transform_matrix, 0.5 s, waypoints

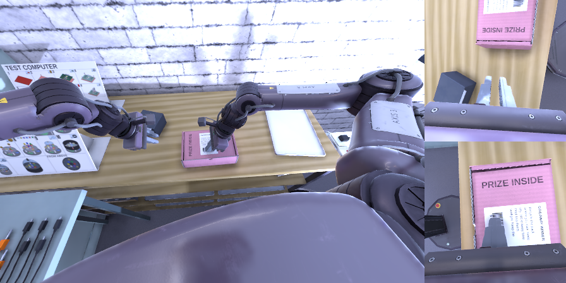R 425 -103 88, 10 41 -91, 98 -21 1, 0. L 481 90 172, 27 -32 -91, -92 20 -34, 13. Base. Head -18 56. Camera 122 -22 610, 53 -17 -83, -31 -95 0
right matrix: 0.192 0.977 0.096 0.425 0.885 -0.214 0.412 -0.103 0.423 0.006 -0.906 0.088; gripper: 0.000
left matrix: -0.296 -0.917 0.267 0.481 -0.924 0.204 -0.323 0.090 0.242 -0.342 -0.908 0.172; gripper: 0.013
base: 0.000 0.000 0.000
head: -0.314 0.976

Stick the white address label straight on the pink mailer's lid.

right matrix: 0.194 0.977 0.091 0.415 0.888 -0.214 0.407 -0.163 0.417 0.002 -0.909 0.146; gripper: 0.040
left matrix: -0.295 -0.917 0.267 0.486 -0.924 0.204 -0.322 0.115 0.241 -0.342 -0.908 0.172; gripper: 0.050
